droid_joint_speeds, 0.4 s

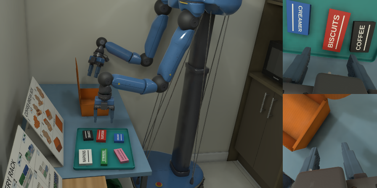R joints 11 6 108 23 -100 -49, 516 -210 937, 28 34 -90, 71 -70 -5, 44. L joints 13 14 92 -1 -107 68, 510 318 890, 0 2 -100, 99 -16 0, 72. Torso joints 735. Base. Camera 721 1685 1648, -26 -88 -40, -97 24 9

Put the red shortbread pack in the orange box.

[0.00, 0.00, 0.00, 0.00, 0.00, 0.00, 0.53, 0.07, 0.03, -0.36, 0.03, 0.32, -0.08, 0.33, 0.000, 0.000, -0.002, -0.003]
